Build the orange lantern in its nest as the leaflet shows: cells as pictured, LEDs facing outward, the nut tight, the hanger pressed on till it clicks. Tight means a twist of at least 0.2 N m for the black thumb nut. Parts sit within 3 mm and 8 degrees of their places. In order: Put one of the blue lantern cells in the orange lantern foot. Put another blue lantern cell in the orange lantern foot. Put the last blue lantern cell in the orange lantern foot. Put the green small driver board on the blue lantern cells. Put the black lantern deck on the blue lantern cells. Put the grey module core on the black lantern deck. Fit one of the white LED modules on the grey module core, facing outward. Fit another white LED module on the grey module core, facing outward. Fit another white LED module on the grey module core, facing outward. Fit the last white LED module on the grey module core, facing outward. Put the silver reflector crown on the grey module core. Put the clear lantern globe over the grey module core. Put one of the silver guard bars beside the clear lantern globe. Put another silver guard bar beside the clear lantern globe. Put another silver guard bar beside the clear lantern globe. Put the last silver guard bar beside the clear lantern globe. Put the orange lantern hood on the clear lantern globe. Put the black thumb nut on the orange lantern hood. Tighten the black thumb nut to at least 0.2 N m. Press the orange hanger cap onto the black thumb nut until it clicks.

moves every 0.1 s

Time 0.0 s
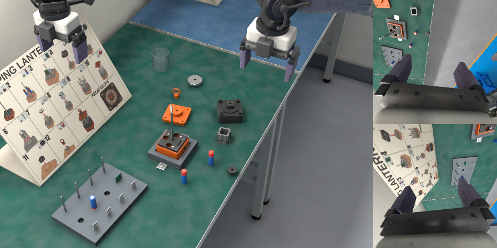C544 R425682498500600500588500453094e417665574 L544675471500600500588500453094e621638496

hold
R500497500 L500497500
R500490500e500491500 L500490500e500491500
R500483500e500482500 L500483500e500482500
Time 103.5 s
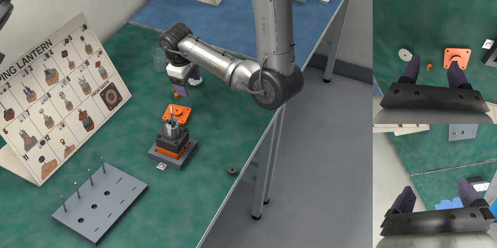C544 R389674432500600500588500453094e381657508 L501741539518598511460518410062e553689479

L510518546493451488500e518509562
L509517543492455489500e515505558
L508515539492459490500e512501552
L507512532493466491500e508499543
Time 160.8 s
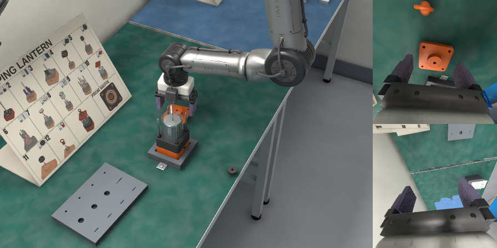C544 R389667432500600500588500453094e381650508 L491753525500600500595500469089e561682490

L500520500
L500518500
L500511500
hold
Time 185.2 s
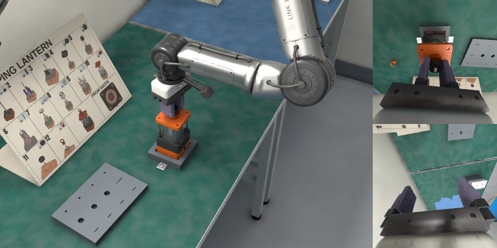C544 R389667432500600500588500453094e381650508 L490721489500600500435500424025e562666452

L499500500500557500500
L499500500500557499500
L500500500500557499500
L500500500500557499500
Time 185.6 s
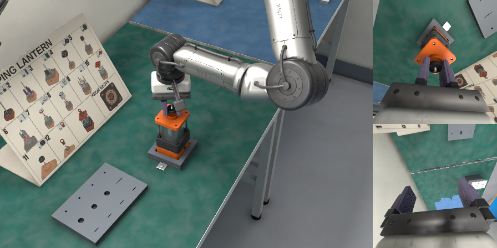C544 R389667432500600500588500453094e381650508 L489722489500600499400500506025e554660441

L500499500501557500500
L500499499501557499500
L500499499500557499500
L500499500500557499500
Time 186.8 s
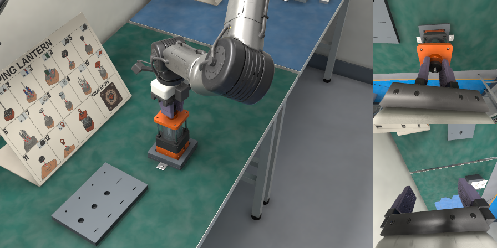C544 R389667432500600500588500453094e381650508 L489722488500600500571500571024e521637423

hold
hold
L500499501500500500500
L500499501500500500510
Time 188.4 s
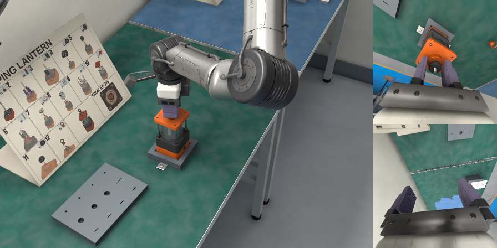C544 R389667432500600500588500453094e381650508 L489722489500600500504500600034e534645427

L500501500500444501500
L500501500499445501500
L501500500499445500500
L500500500500445500500
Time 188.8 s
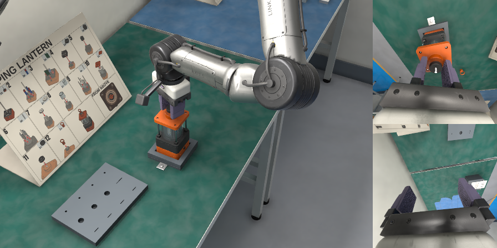C544 R389667432500600500588500453094e381650508 L490722489500600500432500573034e547655435

L500500500500444500500
L500500500500444500500
L500500501500445501500
L500500500499445501500
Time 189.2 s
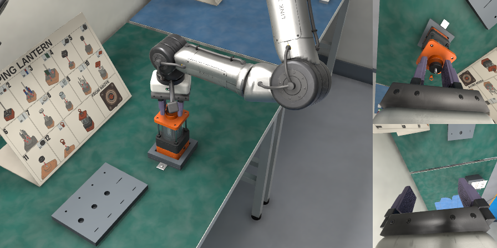C544 R389667432500600500588500453094e381650508 L489722489500600500400500502034e557662444

L500500500500444500500
L500500500500444500500
L500501500500445500500
L500501500499445500500
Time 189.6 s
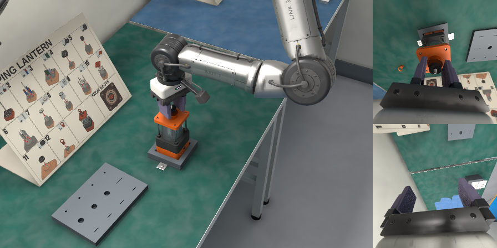C544 R389667432500600500588500453094e381650508 L490722489500600500429500430034e564668456

L500500501500444500500
L500500501500445500500
L500500500500445500500
L500500500499445500500
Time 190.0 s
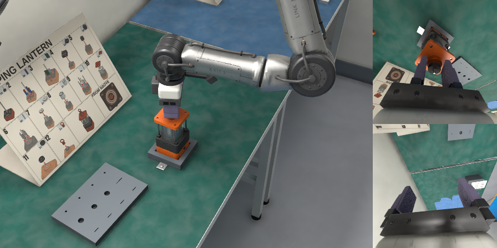C544 R389667432500600500588500453094e381650508 L490722489500600500501500400034e569674470

L500500500499444500500
L499500501500444500500
L500500500500445500500
L500500500499445500500
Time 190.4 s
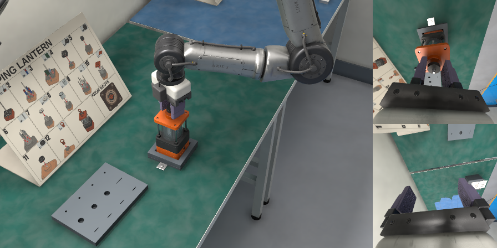C544 R389667432500600500588500453094e381650508 L489722489500600500572500431034e571678487

L500500500499445500500
L500500501500445500500
L500500500500445500500
L499500500499444500500e488502550
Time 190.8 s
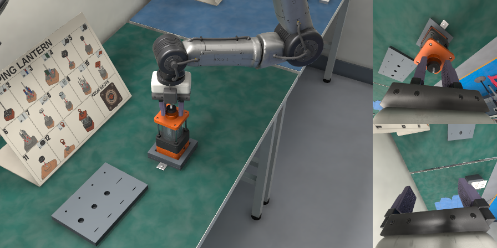C544 R389667432500600500588500453094e381650508 L490722489500600501600500494034e569681508

L499500501499445500500
L499500500499445500500
L500500500500445500500e476495552
L500500500500446500500
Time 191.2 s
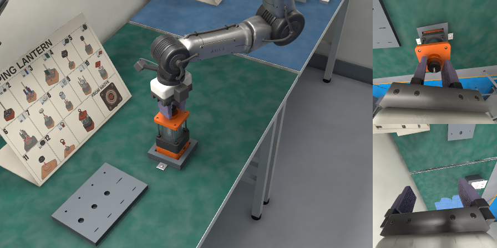C544 R389667432500600500588500453094e381650508 L490722489500600501574500567034e560680529

L500500500499456500500
L499500500499468500466e481494527
L499500500499483500500
hold
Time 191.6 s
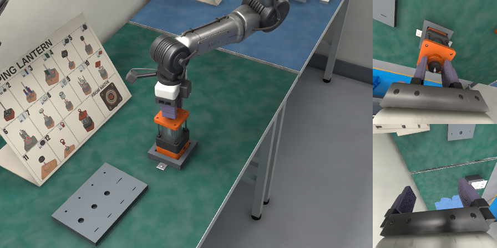C544 R389667432500600500588500453094e381650508 L490722489500600500533500594034e552678541

hold
L500499500500500500500
hold
hold
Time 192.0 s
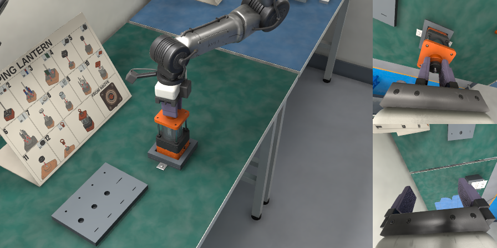C544 R389667432500600500588500453094e381650508 L490722489500600500533500595023e552677542

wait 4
L499498499
hold
hold
L500499500
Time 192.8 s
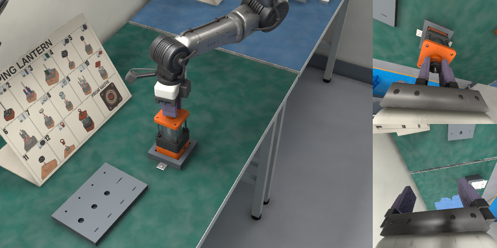C544 R389667432500600500588500453094e381650508 L489722489500600500533500594023e551678542

hold
L500499500500502500500
L500499500500512500500
L500499500500524500500
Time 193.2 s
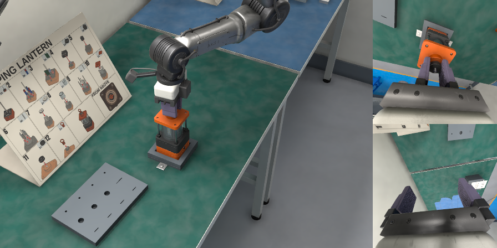C544 R389667432500600500588500453094e381650508 L489722489500600500539500592023e553678540

L500499500500539500500e524508465
L500498500500550500500
L500498499501556500500e528506446
L500499500501557500500
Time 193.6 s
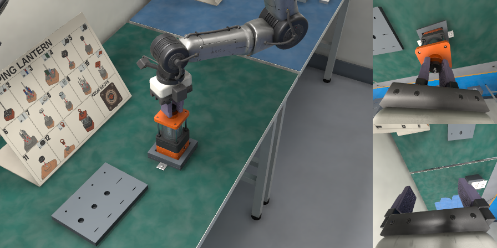C544 R389667432500600500588500453094e381650508 L489722489500600499587500549023e563681523

L500499500501557500500
L500499500500557500500
L500499500500556500500e511497445
L500499500500556499500
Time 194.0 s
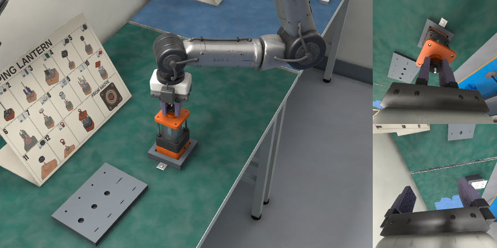C544 R389667432500600500588500453094e381650508 L489722489499600499595500470023e570680501

L501499500500557499500
L501499500500557499500
L501499499500557499500
L500498499500557499500
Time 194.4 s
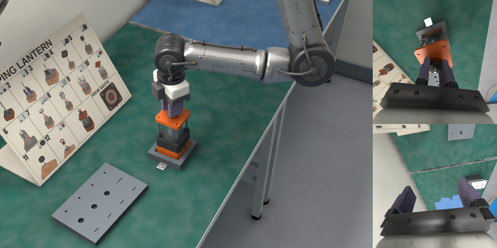C544 R389667432500600500588500453094e381650508 L489722489499600500552500415023e571677482

L500498499500557499500
L500499500500557499500
L500499500500556499500
L500499500500557499500
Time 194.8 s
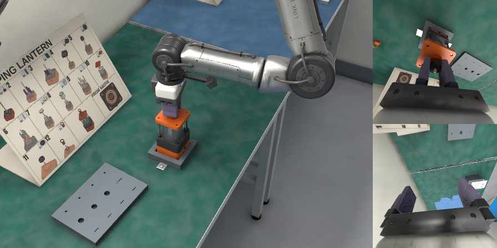C544 R389667432500600500588500453094e381650508 L489722489500600500473500404023e568672466

L500498499500557499500
L501498499500557500500
L500498500500557500500e482484467
L500499500500557499500
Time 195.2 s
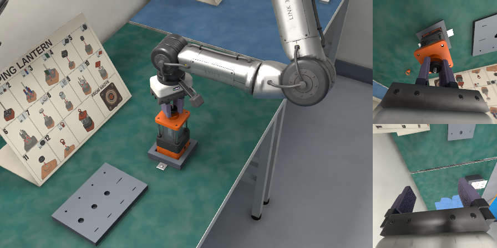C544 R389667432500600500588500453094e381650508 L489722489499600500407499463023e562666452

L500499500500557499500
L500498500500557499500
L501498500500557500500
L500498500500557499500
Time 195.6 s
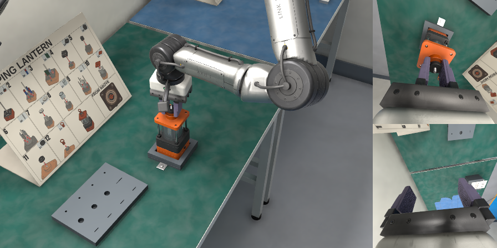C544 R389667432500600500588500453094e381650508 L489722489500600500406500533023e554659441

L500499500500557499500
L500499500499557499500
L501498499500557500500
L501498499500557500500
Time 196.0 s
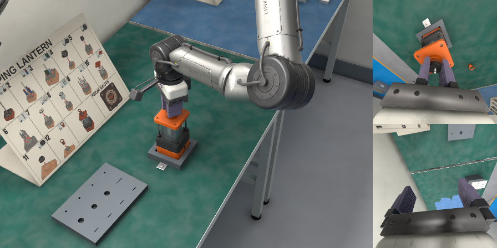C544 R389667432500600500588500453094e381650508 L489722489499600500469500595023e543651431

L500498499500557499500
L500499500499557499500
L500498500499557499500
L500498499500555499500
